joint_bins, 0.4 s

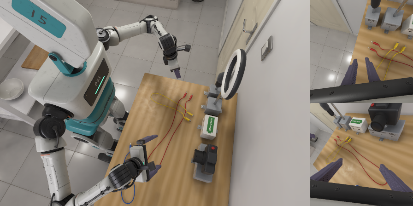R joints 39 55 -21 119 87 -85 30, 457 -186 1020, 29 56 -78, 35 -82 -46, 128. L joints 71 52 -54 118 71 -111 78, 459 273 1012, 26 12 -96, 39 -92 -1, 27. Torso joints 370. Base. Camera 514 -341 1827, -14 43 -89, 96 27 -2

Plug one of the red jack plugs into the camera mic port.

123 123 129 120 135 134 120 255 165 108 68 67 151 152 202 53 128 128 128 128
